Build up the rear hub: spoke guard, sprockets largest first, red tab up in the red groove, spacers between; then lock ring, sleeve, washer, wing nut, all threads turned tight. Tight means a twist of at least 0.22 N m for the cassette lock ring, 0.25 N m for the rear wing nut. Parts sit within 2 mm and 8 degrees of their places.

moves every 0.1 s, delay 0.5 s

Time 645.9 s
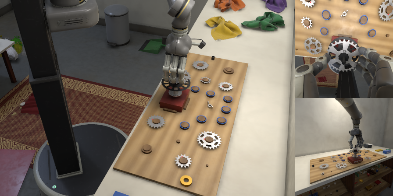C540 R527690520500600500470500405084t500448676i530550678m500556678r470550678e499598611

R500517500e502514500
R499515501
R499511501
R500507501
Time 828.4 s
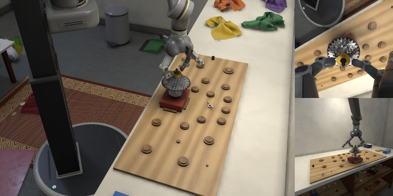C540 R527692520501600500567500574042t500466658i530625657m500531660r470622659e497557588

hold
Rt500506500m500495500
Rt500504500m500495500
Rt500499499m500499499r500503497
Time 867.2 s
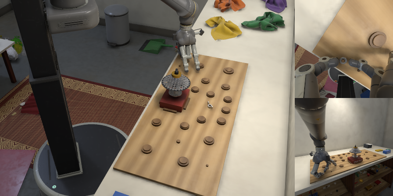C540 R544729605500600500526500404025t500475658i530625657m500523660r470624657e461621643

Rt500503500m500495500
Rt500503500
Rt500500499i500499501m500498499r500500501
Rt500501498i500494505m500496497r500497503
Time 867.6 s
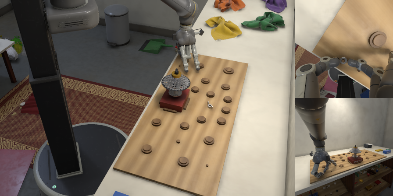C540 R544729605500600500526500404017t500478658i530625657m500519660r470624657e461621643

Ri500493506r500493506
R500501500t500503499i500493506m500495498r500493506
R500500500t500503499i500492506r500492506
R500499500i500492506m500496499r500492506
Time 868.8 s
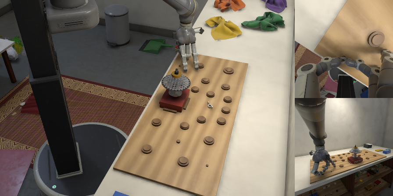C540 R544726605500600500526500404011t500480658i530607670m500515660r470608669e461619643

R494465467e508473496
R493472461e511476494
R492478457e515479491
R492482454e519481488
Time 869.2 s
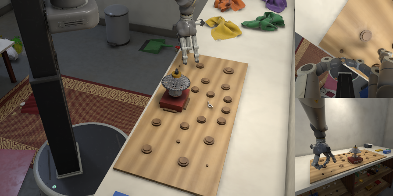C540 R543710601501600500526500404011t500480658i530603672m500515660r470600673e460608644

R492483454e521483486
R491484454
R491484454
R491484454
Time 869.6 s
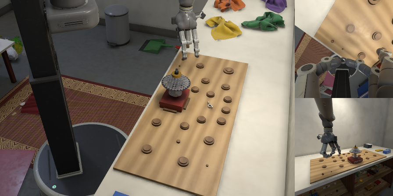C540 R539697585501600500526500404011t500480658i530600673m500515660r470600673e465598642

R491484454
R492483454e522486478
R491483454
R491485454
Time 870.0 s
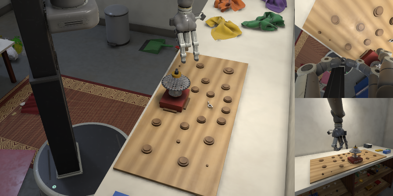C540 R536689564501600501526501404011t500480658i530600673m500515660r470600673e474590635

R492487454
R492493458e521493472
R493500463e519499476
R494510473e516505481
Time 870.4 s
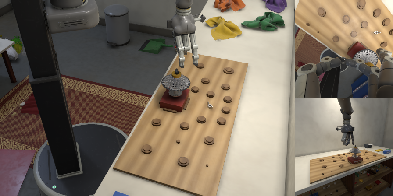C540 R532681543500600501526500404011t500480658i530600673m500515660r470600673e484582624

R497517483e512510487
R499518492
R500515498
R499509500
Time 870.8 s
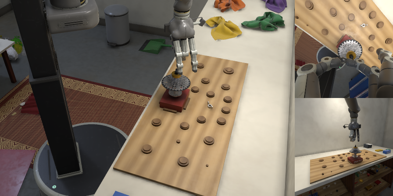C540 R528677524500600501526501404011t500480658i530600673m500515660r470600673e494578612

hold
hold
hold
R501502501
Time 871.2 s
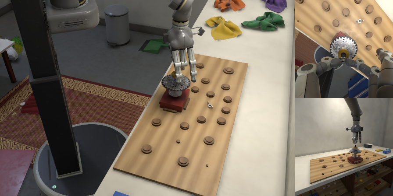C540 R527684519500600501526501404011t500480658i530601673m500515660r470600673e498582608

R501504501
R501504500
R500504500
R500506501
R500507501
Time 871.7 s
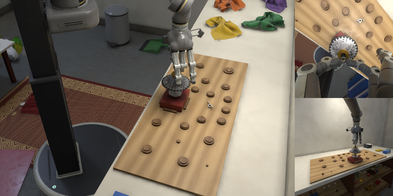C540 R527685519500600500526500404011t500480658i530601673m500515660r470600673e498583608

R500505500
hold
hold
hold
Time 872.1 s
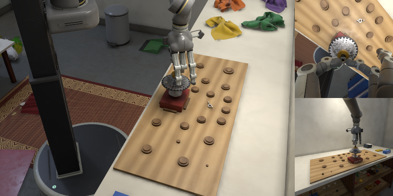C540 R527687519500600500526500404011t500480658i530601673m500515660r470600673e499584608

R500503501
R500505501
R500505500
R500504500
hold
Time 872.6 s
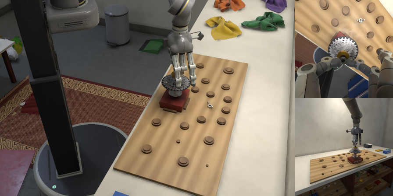C540 R527688519500600500526500404011t500480658i530601673m500515660r470600673e499585607

hold
hold
Rt500502499m500498499
R501500501t500501500m500499500
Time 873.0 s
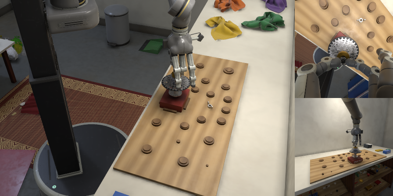C540 R527689519500600500526500404011t500480658i530601673m500515660r470600673e499586607

R501499501t500498500m500502500
R500497500t500497500m500503500
R500494500t500495500m500505500
R500491500500498500500t500494500i500507496m500508500r500507496
R503486500500487500500i500514492r500515491e497487499
R508484499500476500500i500519488r500519488
R516489496500471500500t500499500i500516489r500516489
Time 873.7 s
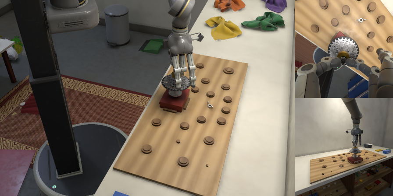C540 R527689519500600500526500404012t500480658i530601673m500515660r470600673e499585607

R524498494500470500500i500511492r500510493
R531509492500470500500i500506495r500506495e511499481
R536518492500470500500i500503497r500504497
R538524491499470500500
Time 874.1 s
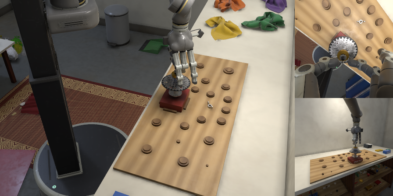C540 R528683519500600500539500408025t500474658i530610668m500523660r470609668e498579606

R538527491499470500500i500502498r500504497
R535531492500470499500i500504496r500502498e515520475
R531535493500471499500
R527540494500471499500
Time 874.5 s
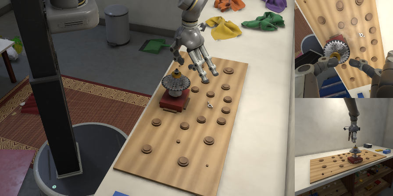C540 R539684516500600501577500436027t500474658i530623659m500524660r470623659e503577597

R522542495500470499500
R515543496500470498500i500503497
R509540498500472498500e505520487
R504533500500481499500
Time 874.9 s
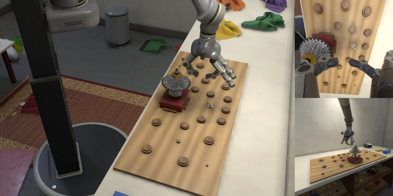C540 R556696512499600500597501478027t500474658i530622660m500524660r470624657e509586586

R501526501499491499500
R500514501i500503497
R499505501500500499500
hold
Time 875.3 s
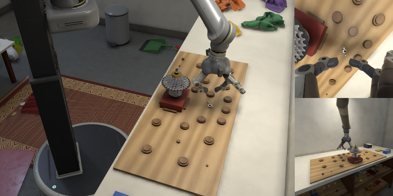C540 R564714510499600501597501523027t500474658i530621660m500524660r470624657e513596576

R500501500i500503497
R500502500
R500507500
R499513500i500503497
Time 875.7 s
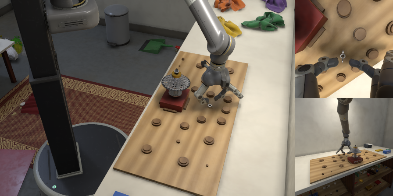C540 R565722510500600500593500536027t500474658i530621661m500524660r470624657e514599574

R500514500
R500511501i500503497
R500508501i500503497
R500506501
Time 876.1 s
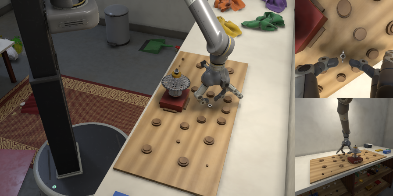C540 R565723510500600500593500536027t500474658i530619662m500524660r470624657e514600574

hold
Ri500506495
Ri500507494
Ri500507494
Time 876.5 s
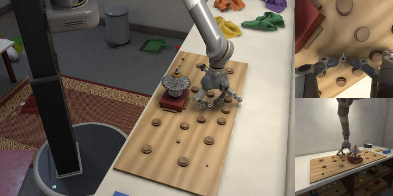C540 R565728510500600500593500536027t500474658i530617664m500524660r470624657e514603573

Rt500504500i500507494m500496500
Rt500511500m500489500
Rt500502499i500503497m500497499r500499501
Rt500501500i500502498m500498500r500500499
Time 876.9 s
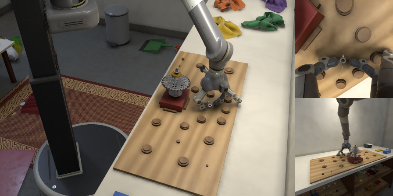C540 R565729510500600500593500536027t500474658i530617664m500524660r470624657e514604573

Rm500499500r500500499
Rt500500499i500499500m500496499r500499501
Rt500502500i500501499m500497500r500501499
Rt500505500m500496500
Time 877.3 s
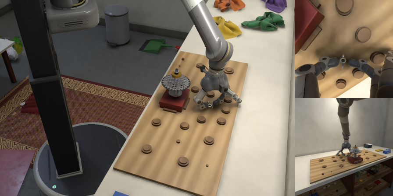C540 R565729510500600500593500536016t500479658i530624658m500518660r470624657e514604573

hold
Rt500505500
Rt500500499i500499501r500500501
Rt500502498i500495504m500495497r500498502
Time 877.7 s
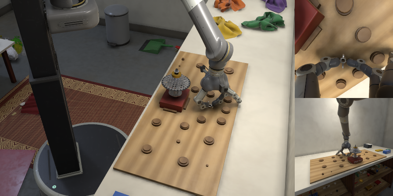C540 R565729510500600500593500536015t500478657i530623658m500516659r470624657e514604573

Ri500493506r500495505
Rt500503498i500493506r500492506
Ri500492506m500494498r500495504
R500499500t500504498i500492506m500494497r500496503
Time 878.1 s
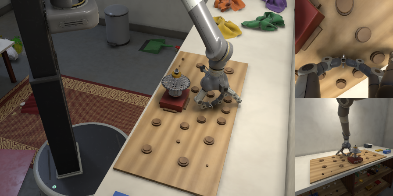C540 R565729510500600500593500536011t500481658i530625656m500515660r470625656e514603573

R500497500t500505498i500492506m500493497r500498501
R500495500i500492505m500492496r500498501
R499492500t500506497i500492505r500499501
R499482501i500492505m500491496r500501500e498489508
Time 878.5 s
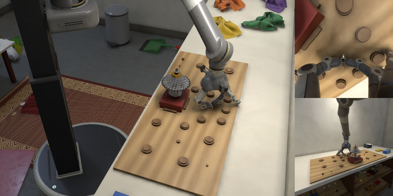C540 R565729510500600500593500536011t500480658i530617663m500514660r470615665e514604573

R497471501i500492505r500502499
R493462502i500492505
R488457504i500493504r500499501
R482456506e490462515
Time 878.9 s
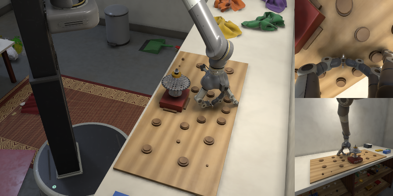C540 R565726510500600500593500536010t500481658i530609669m500514660r470607671e514601573

R476458507e487463518
R471461508
R467464509
R464468510
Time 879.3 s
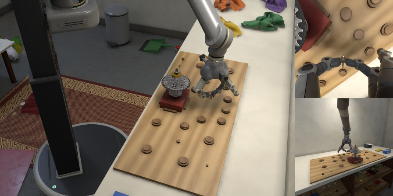C540 R562710510501600500593499536010t500481658i530600674m500514660r470609670e512589578

R462471511e479467518
R463475511e479471517
R466480510e480475513
R473490508
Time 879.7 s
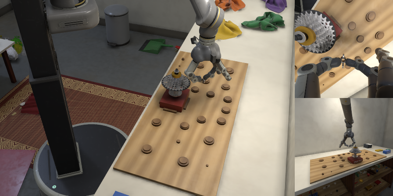C540 R549692514501600500593499536010t500481658i530598675m500514660r470606671e505571586

R480500505
R489508503
R496513502
hold
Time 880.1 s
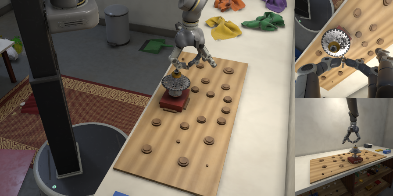C540 R533680518501600500593499536010t500481658i530598675m500514660r470606672e496557592

R500503500
hold
hold
R500502501
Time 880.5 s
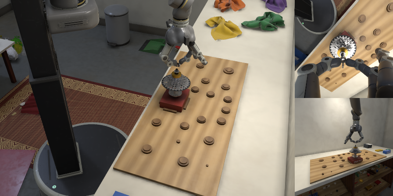C540 R527682520500600500593499536010t500481658i530598675m500514660r470606672e494556593

R499503501
R499503501
R500503501
R500503501
R500504500
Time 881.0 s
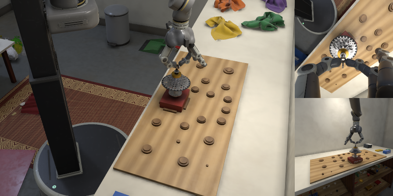C540 R527683520500600500593500536010t500481658i530598675m500514660r470606672e495557593

R500505500
R500506501
R500504501499499500500
hold
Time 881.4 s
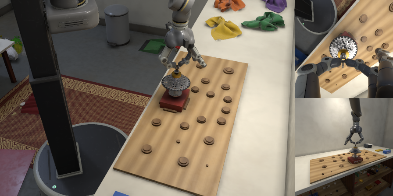C540 R527684520500600500593500536010t500481658i530598675m500514660r470606672e495557593

hold
hold
R500503500
R500505500500504500500
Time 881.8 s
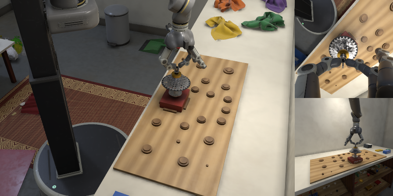C540 R527686520500600500593500536010t500481658i530598675m500514660r470606672e496558593

R500504500500523500500e503513509
R500503500500539500500e504520516
R500503501500529500500
R500503501500511500500
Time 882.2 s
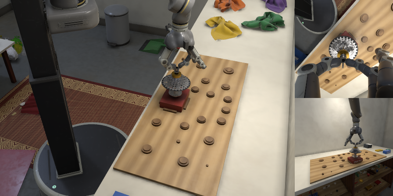C540 R527686520500600500593500537010t500481658i530598675m500514660r470606672e496558593

hold
hold
R500502501t500504498i500499500m500493496
R500501501t500501499m500498499r500501500
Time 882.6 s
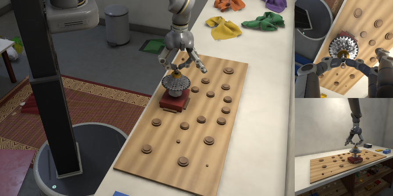C540 R527686520500600500600500501010t500481658i530598675m500514660r470606672e497564597

Rt500499500i500501500m500501500
R501500501t500498500i500501500m500502500
R502499501t500496500m500504500r500501500
R504499501t500493500i500506497m500508500r500504498
R504499500t500485500i500514491m500516500r500511492
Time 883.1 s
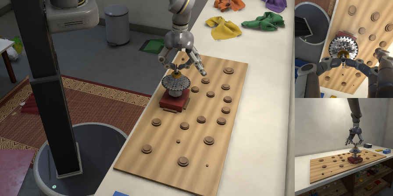C540 R527686520500600500600500496010t500481658i530597676m500514660r470606672e497564598

R504499500t500481506i500519487m500522508r500510492
R504500500t500479515i500518488m500526518r500507495
R503500500t500483516i500514490r500506495
R503500501t500489512i500509493m500511510r500513490
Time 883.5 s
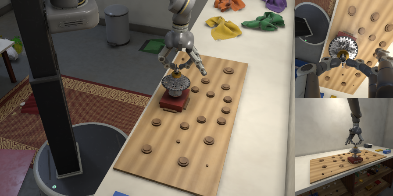C540 R528686520500600500600500496015t500478658i530598675m500517660r470607671e497564598

R504499501r500511491
R504499500
R503499500i500501499
R503500500t500500499i500501499
